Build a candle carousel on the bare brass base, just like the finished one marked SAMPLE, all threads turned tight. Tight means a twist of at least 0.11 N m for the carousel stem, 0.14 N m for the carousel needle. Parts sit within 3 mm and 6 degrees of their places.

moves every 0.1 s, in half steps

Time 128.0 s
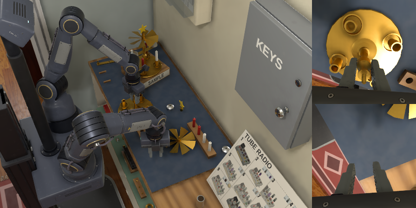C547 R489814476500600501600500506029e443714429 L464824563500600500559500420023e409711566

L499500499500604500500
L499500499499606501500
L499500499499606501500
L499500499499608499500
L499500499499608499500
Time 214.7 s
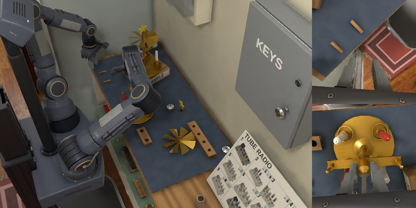C547 R464810563500600500459500591021e482744487 L411814617500600500456500410027e363708579

R501500496500608500500e480472498
R501500496499606499500
R501500496499606499500
R501500496499606499500e479472502
R501500496499608499500
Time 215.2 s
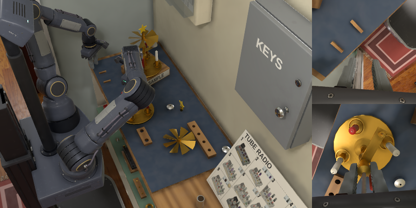C547 R464810563500600500556500583021e476737487 L411814617500600500456500410027e362708579

R501500496499606499500
R501500496499606499500e475476503
R501500496499610499500
R501500496499608499500
R501500496499608499500
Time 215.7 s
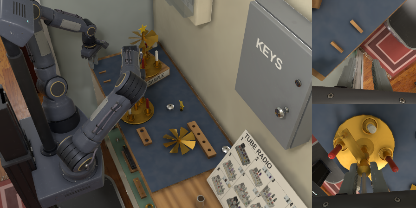C547 R464810563500600500599500484021e469730488 L411814617500600500456500410027e362708578

R500500494499606501500e477480503
R500500494500606500500
R499500496499608499500
R499500496497606500500
R499500496500606500500
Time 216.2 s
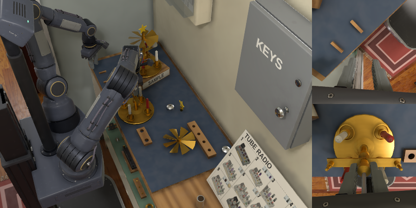C547 R464810563500600500547500412021e462725490 L411814617500600500456500410027e362708579

R500500497500606500500e475484503
R500500497499610499500
R499500496499608499500
R499500496499606499500
R500500497500608500500
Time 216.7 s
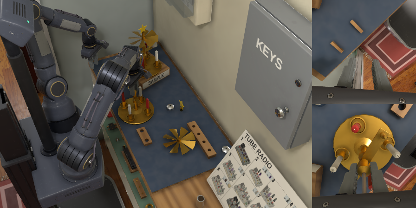C547 R464810563500600500441500419021e454720492 L411814617500600500456500410027e362708578

R500500497500604500500e475488506
R500500497499608499500
R500500497499608499500
R500500497500582500500
R500498497500540500500
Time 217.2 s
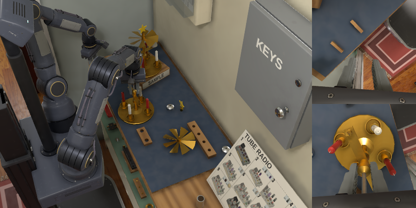C547 R464810563500600500400500494021e447718495 L411814617500600500456500410027e363708579

hold
hold
R500498497500500500510
hold
hold
hold
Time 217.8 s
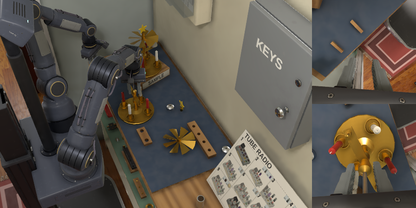C547 R465809563500600500400500495031e446718495 L411814617500600500456500410027e362708579

R497502497500492500500
R497504497500452500500
R499504496500408500500e532508487
R500502497500388500500
R500500497500384500500
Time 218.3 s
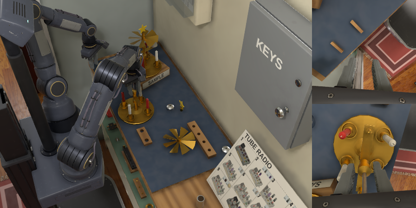C547 R464810563500600500426500432031e452719493 L411814617500600500456500410027e363708579

R497502497500388500500
R497502497500388500500
R500502497500384500500
R500500497501386501500e535518487
R500500497501388501500
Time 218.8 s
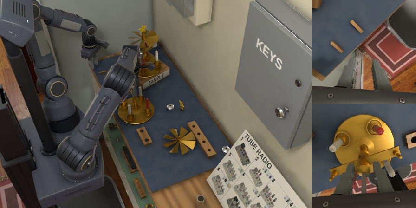C547 R464810563500600500525500403031e460723490 L411814617500600500456500410027e363708579

R500502497500386500500
R499502499500384500500
R499502496500384500500
R499502496500384500500e531522491
R499502499500386500500
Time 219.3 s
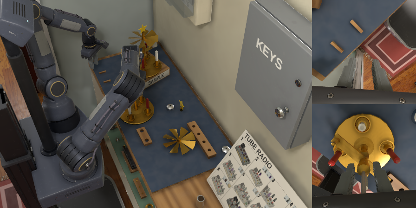C547 R464810563500600499598500478031e468729488 L411814617500600500456500410027e363708579

R500500497500384500500
R499502496500386500500
R499502499501386501500e525524494
R499502499501386501500
R500502497501386499500
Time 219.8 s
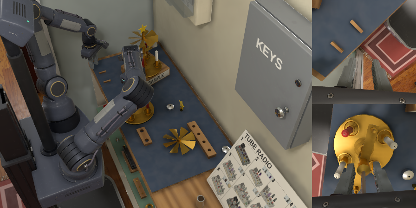C547 R464810563500600500573500568031e475735487 L411814617500600500456500410027e363708579

R499502496501384499500e523526497
R499500499500386500500
R499502499500386500500
R500502497500386500500e520526500
R499502496500394500500
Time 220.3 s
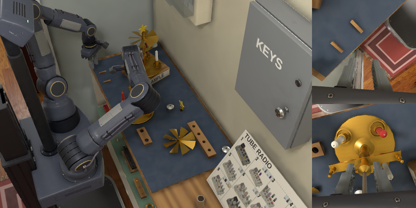C547 R464810563500600500473500596031e481743487 L411814617500600500456500410027e363708579

R500502497501434501500
R499502499500476500500
R499500499
hold
R500500497503502500482
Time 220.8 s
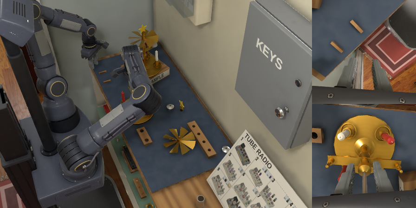C547 R464810563500600500445500584031e482745487 L411814617500600500456500410027e363708579

hold
R499502496500500500500
R497502497
hold
hold
R499502496500508500500
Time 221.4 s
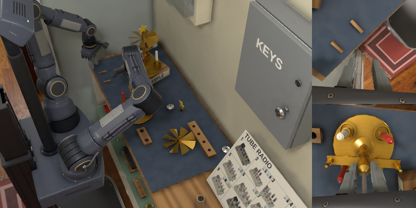C547 R464810563500600501446499584021e482745486 L411814617500600500456500410027e363708579

R499502496500546500500
R499502496499586499500e486480500
R499502496497604500500
R499502496499606501500
R499502496500608500500
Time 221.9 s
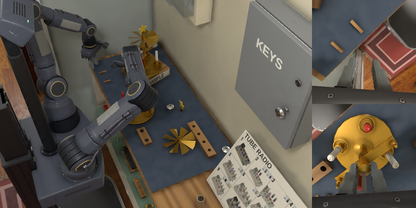C547 R464810563500600501527499596021e479740486 L411814617500600500456500410027e363708579

R499502496499608499500e479474502
R500502497497606500500
R500502497499608501500
R500502497500606500500
R500502497499606499500
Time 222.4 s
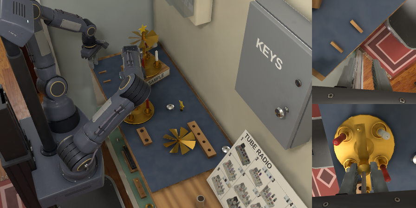C547 R464810563500600500596500528021e473733487 L411814617500600500456500410027e363708579

R500502497499608499500e476478505
R500502497500608500500
R500502497500608500500
R500502497499604499500
R500502497500606500500
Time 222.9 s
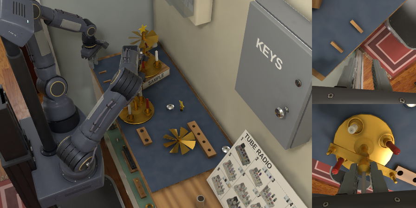C547 R464810563500600500581500441021e466727489 L411814617500600500456500410027e363708579

R500502497500608500500e475482503
R500500497499606499500
R500500497499606499500
R501500496499608499500
R501500496499606499500e475486506
